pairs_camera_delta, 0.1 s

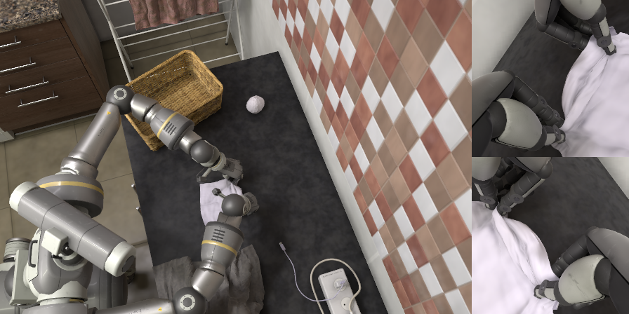R 18 172 1563, -22 47 85, 73 -50 46, 0, tips 14 35 105, 14 45 106, 4 39 106, -10 38 102, -23 40 92. L -10 83 1603, 2 42 91, -99 -14 9, 0, tips 11 -34 105, 18 -43 106, 4 -41 106, -10 -38 103, -23 -40 92. Camera 1529, -2 -42 -91

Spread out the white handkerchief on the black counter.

R: position x=+19 y=+6 z=+23 rotation rx=-1.2 ry=-4.3 rz=+2.1 thumb thumb_x=+1 thumb_y=+21 thumb_z=-9 index index_x=+2 index_y=-14 index_z=-5 middle middle_x=+0 middle_y=-6 middle_z=-3 ring ring_x=+0 ring_y=+1 ring_z=+0 little little_x=+0 little_y=+0 little_z=+0 | L: position x=+18 y=+5 z=+24 rotation rx=+0.1 ry=+0.1 rz=-0.1 thumb thumb_x=+4 thumb_y=-22 thumb_z=-9 index index_x=-2 index_y=+14 index_z=-6 middle middle_x=+0 middle_y=+7 middle_z=-3 ring ring_x=+0 ring_y=-1 ring_z=+0 little little_x=+0 little_y=+0 little_z=+0
